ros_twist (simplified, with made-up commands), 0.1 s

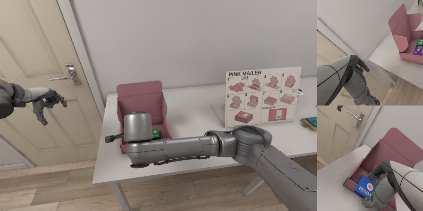R 492 156 119, 0 0 -100, 95 32 0, 50, tips 13 16 134, 25 82 135, 7 83 135, -11 82 132. L 504 481 216, 3 0 -100, -99 14 -3, 58, tips 10 0 134, 16 -102 135, 7 -47 80, -11 -44 71. Base. Camera 137 14 644, 73 10 -67, 13 -99 0

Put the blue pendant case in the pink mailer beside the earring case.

right_twist: {linear: {x: 0.039, y: 0.013, z: -0.005}, angular: {x: -0.05, y: 0.00, z: 0.00}}
right_gripper: {position: 0.035}
right_thumb: {thumb_x: 0.000, thumb_y: 0.000, thumb_z: 0.000}
right_index: {index_x: 0.000, index_y: 0.000, index_z: 0.000}
right_middle: {middle_x: 0.000, middle_y: 0.000, middle_z: 0.000}
right_ring: {ring_x: 0.000, ring_y: 0.000, ring_z: 0.000}
left_twist: {linear: {x: 0.000, y: 0.000, z: 0.000}, angular: {x: 0.00, y: 0.00, z: 0.00}}
left_gripper: {position: 0.058}
left_thumb: {thumb_x: 0.000, thumb_y: 0.000, thumb_z: 0.000}
left_index: {index_x: 0.000, index_y: 0.000, index_z: 0.000}
left_middle: {middle_x: 0.000, middle_y: 0.000, middle_z: 0.000}
left_ring: {ring_x: 0.000, ring_y: 0.000, ring_z: 0.000}
cmd_vel: {linear: {x: 0.000, y: 0.000}, angular: {z: 0.00}}
